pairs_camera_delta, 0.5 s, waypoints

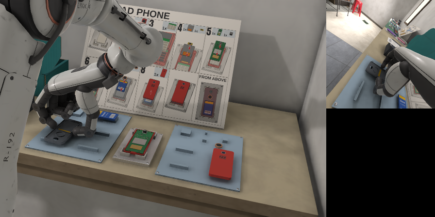R -237 56 954, -21 87 44, -95 -29 11, 24, tips 23 34 155, 24 96 156, 9 62 104, -14 57 93, -30 56 84. Base. Camera 486, 10 -90 -42

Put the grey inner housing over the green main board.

position x=+2 y=-12 z=-6 grip=-15 thumb thumb_x=+0 thumb_y=+4 thumb_z=-1 index index_x=+1 index_y=-4 index_z=-1 middle middle_x=+0 middle_y=+0 middle_z=-9 ring ring_x=+0 ring_y=+1 ring_z=-7 little little_x=+0 little_y=+1 little_z=-7 | base forward=+0 left=+0 turn_left=+0.0
